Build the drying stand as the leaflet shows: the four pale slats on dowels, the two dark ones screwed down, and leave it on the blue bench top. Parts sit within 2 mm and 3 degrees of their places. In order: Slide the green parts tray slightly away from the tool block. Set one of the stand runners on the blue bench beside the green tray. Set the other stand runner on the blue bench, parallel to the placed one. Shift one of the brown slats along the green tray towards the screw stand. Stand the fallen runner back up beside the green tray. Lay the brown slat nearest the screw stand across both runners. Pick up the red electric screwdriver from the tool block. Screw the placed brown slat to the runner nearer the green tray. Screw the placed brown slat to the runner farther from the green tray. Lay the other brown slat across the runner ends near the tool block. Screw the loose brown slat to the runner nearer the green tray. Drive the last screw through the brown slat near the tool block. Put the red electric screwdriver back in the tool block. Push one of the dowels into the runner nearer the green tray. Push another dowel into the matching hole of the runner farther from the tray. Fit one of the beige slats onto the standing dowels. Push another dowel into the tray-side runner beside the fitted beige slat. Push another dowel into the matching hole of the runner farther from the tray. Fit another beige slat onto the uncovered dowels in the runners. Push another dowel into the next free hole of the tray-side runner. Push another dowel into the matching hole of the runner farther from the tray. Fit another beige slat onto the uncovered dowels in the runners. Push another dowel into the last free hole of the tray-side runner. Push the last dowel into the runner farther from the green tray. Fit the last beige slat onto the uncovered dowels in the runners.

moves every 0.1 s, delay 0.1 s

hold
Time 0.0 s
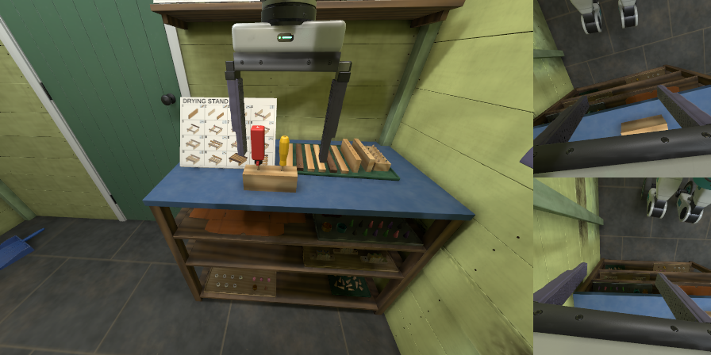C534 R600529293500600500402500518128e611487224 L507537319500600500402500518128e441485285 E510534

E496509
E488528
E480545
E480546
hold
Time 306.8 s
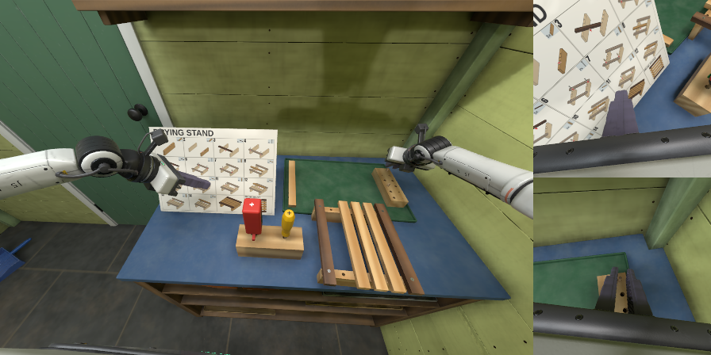C545 R630624388526574562592500461016e610554274 L454605345546577544569500428000e370542263 E505545

R499510500
R501506500
R500502500
hold
hold
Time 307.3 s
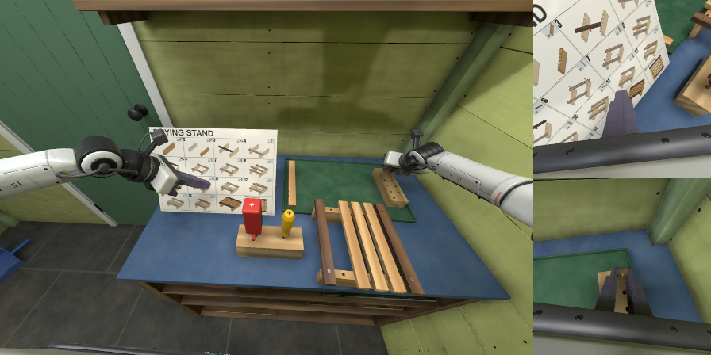C545 R630628388526574562592500461016e609556275 L454605345546577544569500428000e369542263 E505545

hold
hold
R500500500500500500484
hold
hold
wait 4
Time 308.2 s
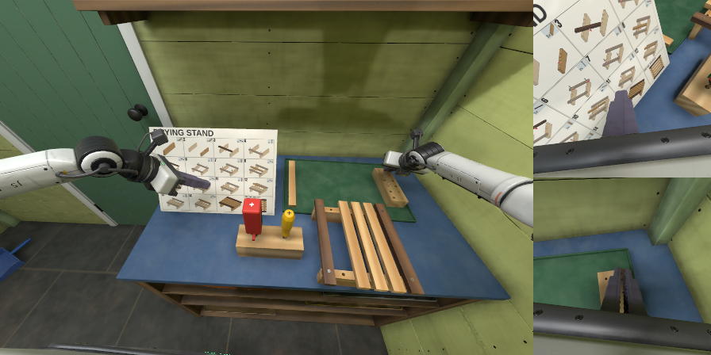C545 R630628388526574562592500461006e609556275 L454605345546577544569500428000e369542263 E505545

hold
R500493500
R500486500
R501482500
R499482499500499500500
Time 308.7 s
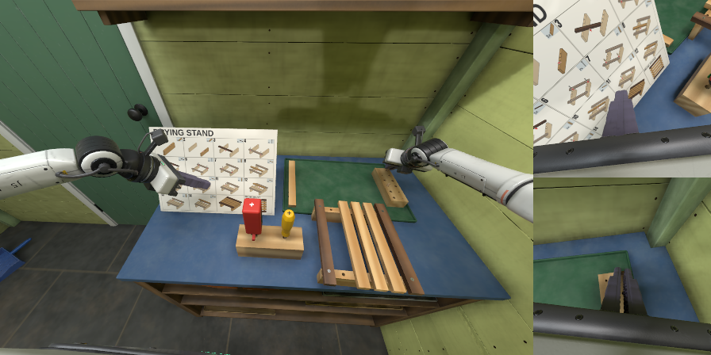C545 R630623388526574562592500461006e611554274 L454605345546577544569500428000e369542263 E505545

R493480496500496500500
R485478490500492500500
R472481481500490501500
R461487472500490501500
R456492469500490500500
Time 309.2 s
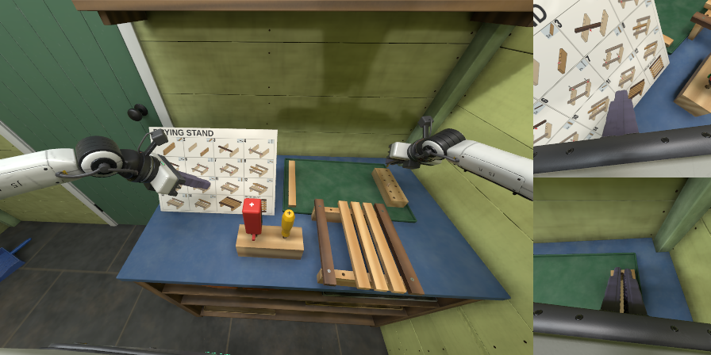C545 R618613380517574565597500474006e621548264 L454605345546577544569500428000e369542263 E505545

R454495468499489500500e516491479
R454496467499489500500
R454496467499489501500
R454497467499489501500
R455497468500489500500
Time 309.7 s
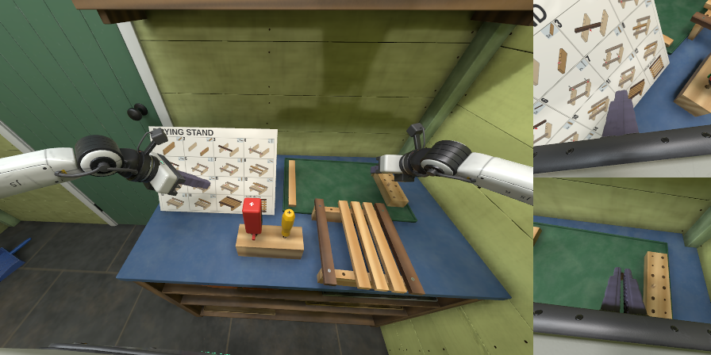C545 R596610364505574567600500492006e627545255 L454604345546577544569500428000e369541263 E505545

R454496468500489500500
R454496467499489501500
R455496467499489500500
R455497467500489500500e501498498
R455501468500489500500e500499501
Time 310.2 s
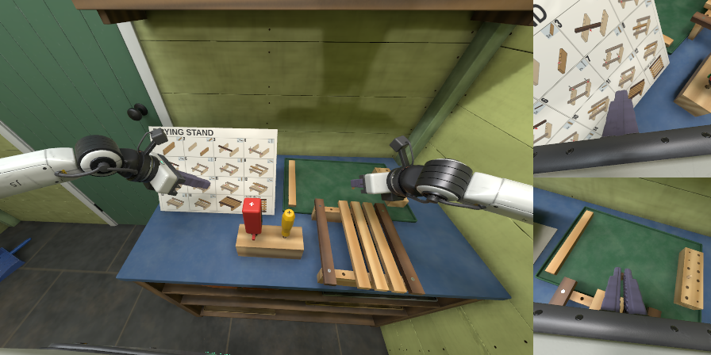C545 R568607344490574567599500515006e630545250 L454604345546577544569500428000e369541263 E505545

R458507470499489501500e498504503
R470521479499490501500e497509503
R485530490500492500500
R495523497
hold
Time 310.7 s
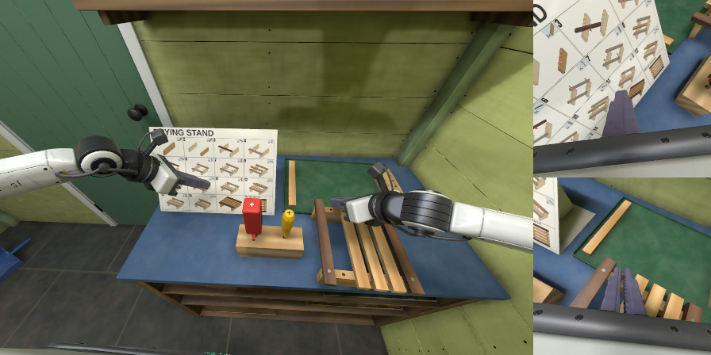C545 R554617335480574564596500530006e628550251 L454605345546577544569500428000e369541263 E505545

hold
hold
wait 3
R501500500
hold
hold
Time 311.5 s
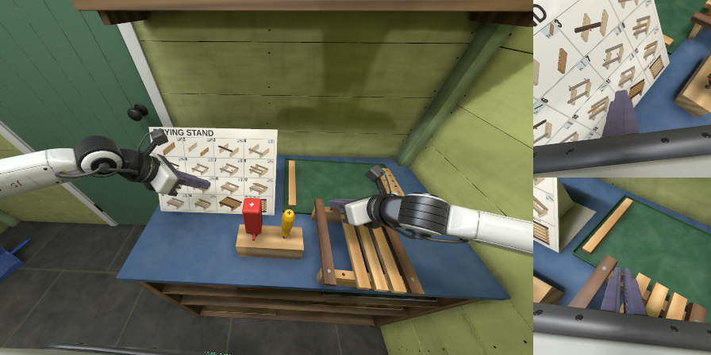C545 R555617335480574564596500530006e628550251 L454605345546577544569500428000e370542263 E505545

hold
R499502500
R499505500
R499507500
R500508500
R500510500
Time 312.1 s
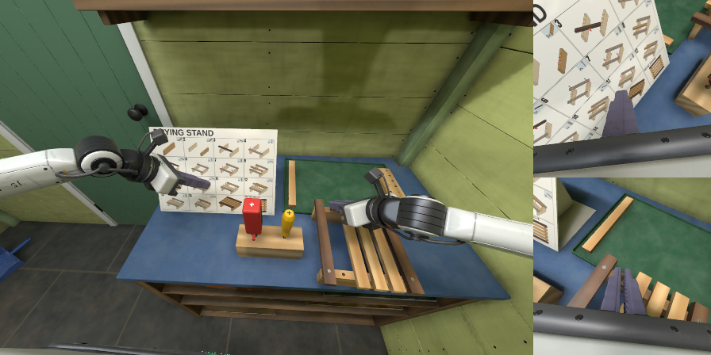C545 R554619335480574564596500529006e628551251 L454605345546577544569500428000e369541263 E505545

R500512499
R499511499
hold
hold
R500505499498500500510
R499501499498500500509
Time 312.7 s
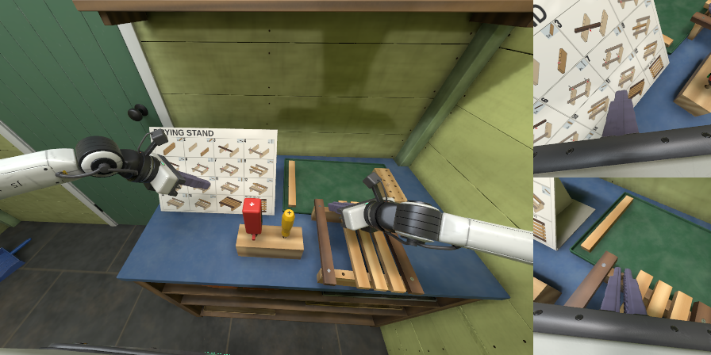C545 R555621335480573565596499529006e628552251 L454605345546577544569500428000e370542263 E505545

hold
R499500500
hold
hold
R500496500
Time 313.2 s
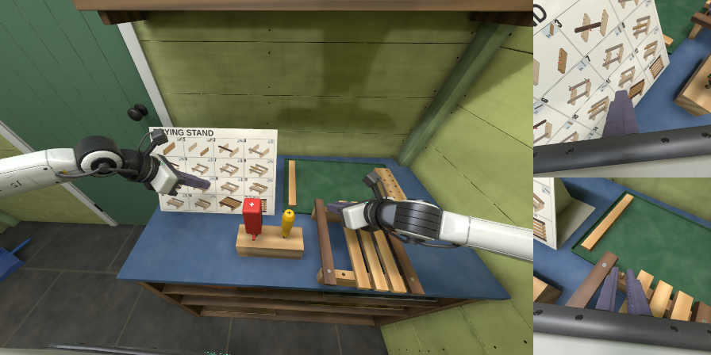C545 R554621335480574564596500529015e628552251 L454605345546577544569500428000e370541263 E505545

R500493500498500500500
R501493502492500498500
R500496503487500496500
R499497502490500497500e492489517
hold
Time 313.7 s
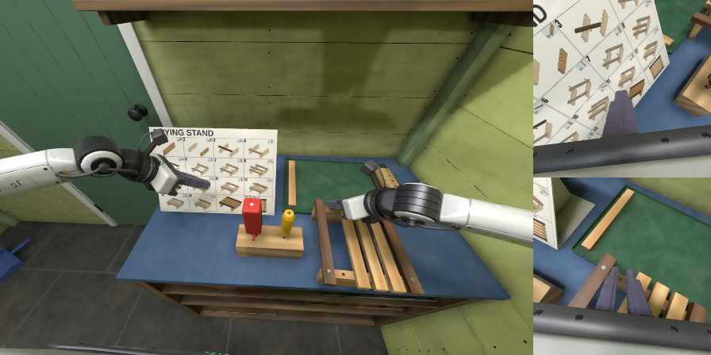C545 R554618336483582554596501529015e626547257 L454605345546577544569500428000e370542263 E505545

hold
hold
R500501500500500500485
hold
R500500500
hold
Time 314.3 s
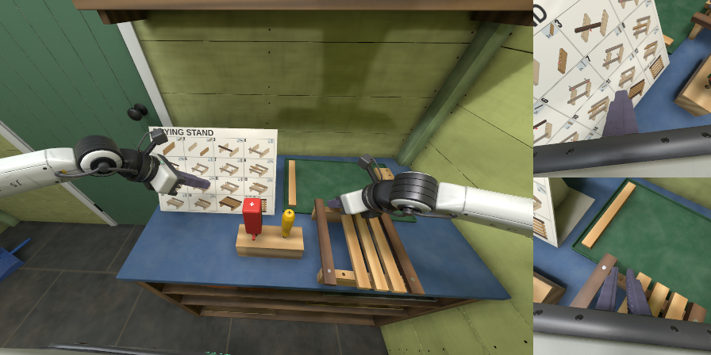C545 R554618336483583553596501529015e625547257 L454604345546577544569500428000e369541263 E505545

hold
hold
R500501500499500499500
R501505498493500497500
R502509496487500496500
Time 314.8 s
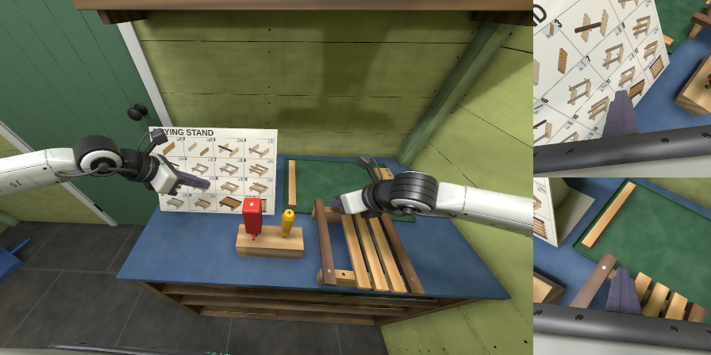C545 R554619336484584551596500529000e624546259 L454604345546577544569500428000e369541263 E505545

R502515496490500497500
R503523495
R504530493498500500500
R505533492
R505532492
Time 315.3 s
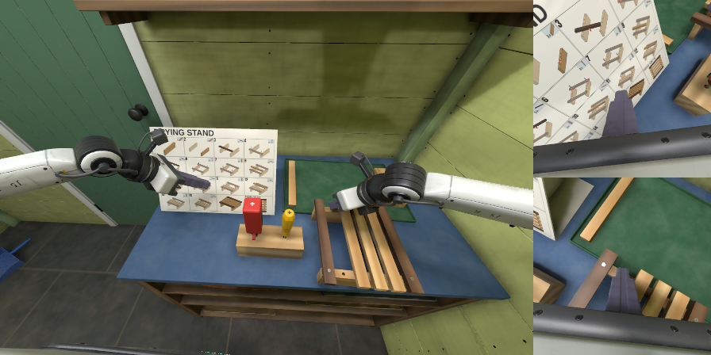C545 R555622336486588545596500530000e623547262 L454604345546577544569501428000e370542264 E505545

R505530492
hold
hold
R502513496e496496507
R500499499
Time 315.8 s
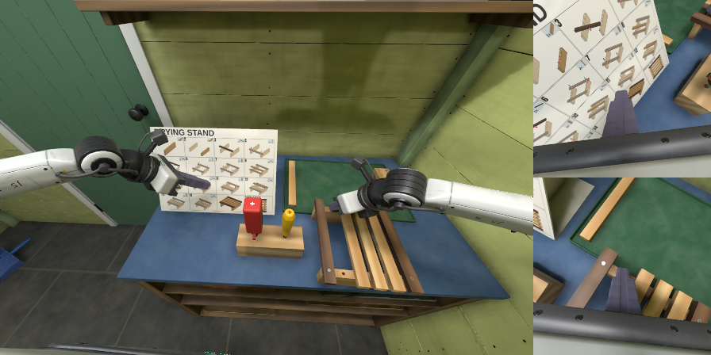C545 R555623336485587547595500530000e624548261 L454604345546577544569500428000e370542264 E505545

R499495502
hold
hold
R500499500
R501498501500500500516
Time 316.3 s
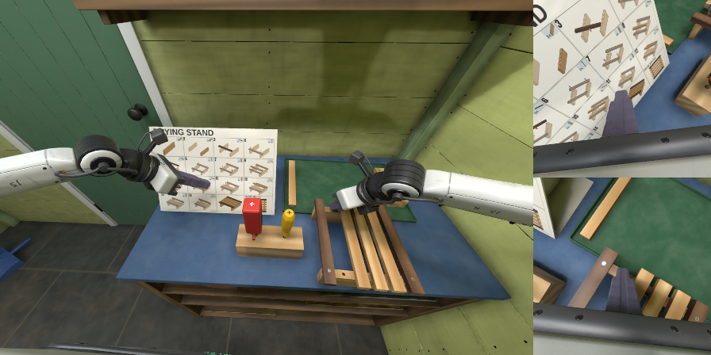C545 R555621335487590542596500529000e622545263 L454604345546577544569500428000e369541263 E505545

R507487504499501500500
R517478508498502499500
R529482514498503499500
R539492520498503499500
R544499522497502499500
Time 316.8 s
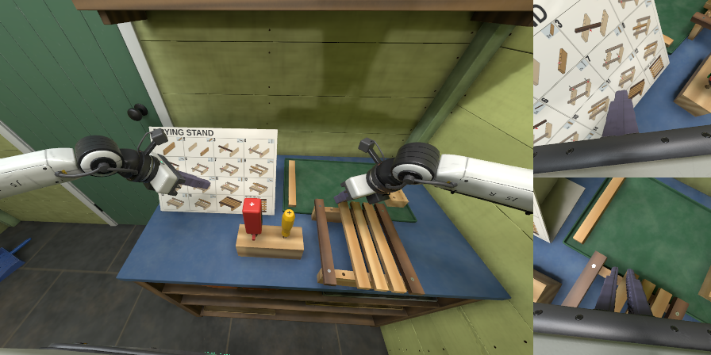C545 R564614340489591540597500526016e624542260 L454604345546577544569500428000e370541263 E505545

R544501522498502499500
R543501522498503499500
R543502522498503499500
R543502522498503499500
R544502522498503499500
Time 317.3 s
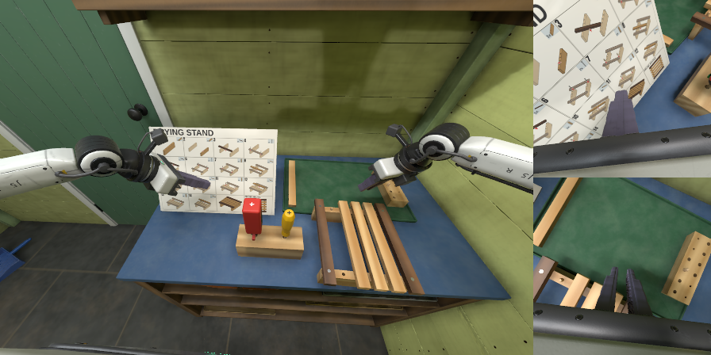C545 R588615352492593536598500522016e624542260 L454604345546577544569500428000e369541263 E505545

R544502522498503499500e493498510
R544503522498503499500
R543503523499503499500
R541508521498503499500
R532517516498503499500
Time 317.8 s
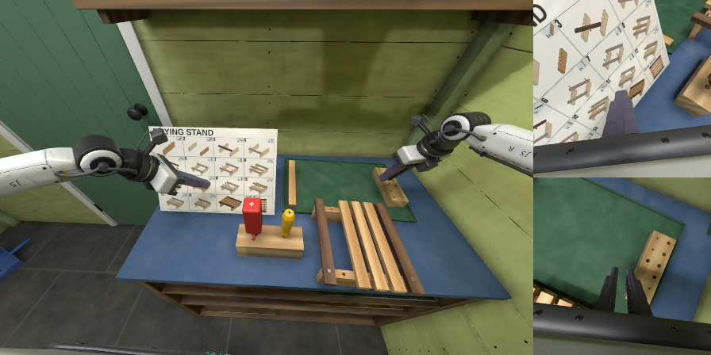C545 R610616362494594533599501517016e620542266 L454604345546577544569500428000e369541263 E505545

R521524510498503499500
R510517504
R503506501
hold
hold
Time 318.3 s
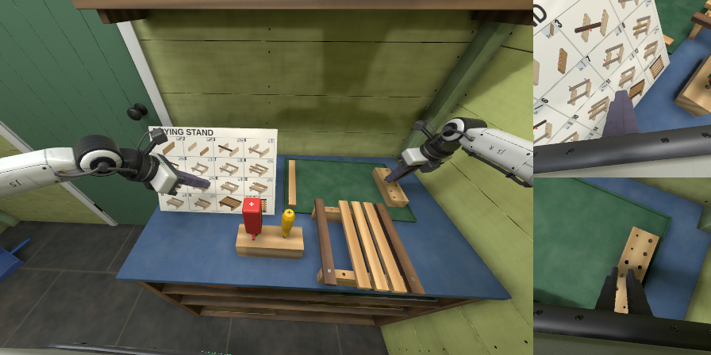C545 R620623367495595530599501514016e613547273 L454604345546577544569500428000e369541263 E505545

R500506500
R500511500
R500512500501500499500
R500510500
R501506500
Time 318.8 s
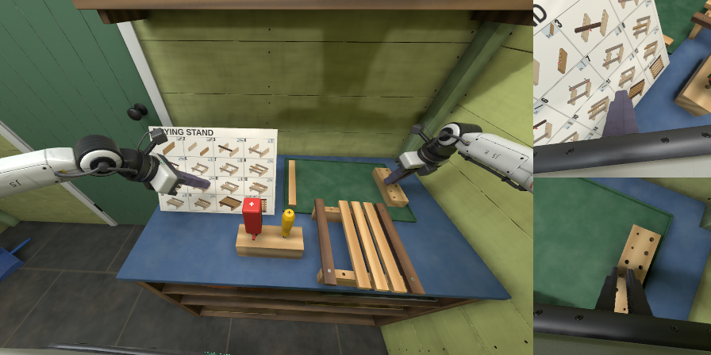C545 R620627367496595531599499513016e613549273 L454604345546577544569500428000e369541263 E505545

hold
hold
hold
R500501500500501500484
hold
hold
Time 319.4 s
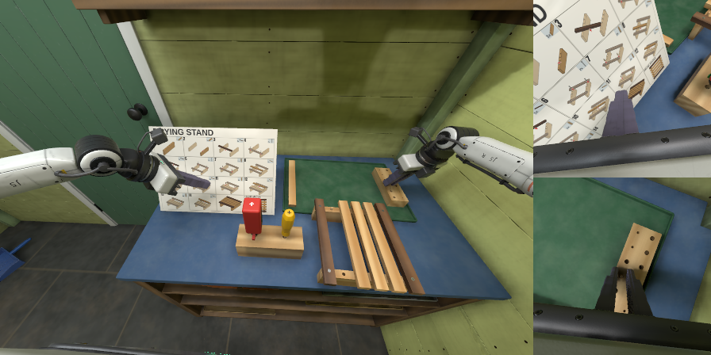C545 R620629367497595531599499513016e612549273 L454604345546577544569500428000e369541263 E505545

hold
hold
hold
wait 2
R500493500
R500486500
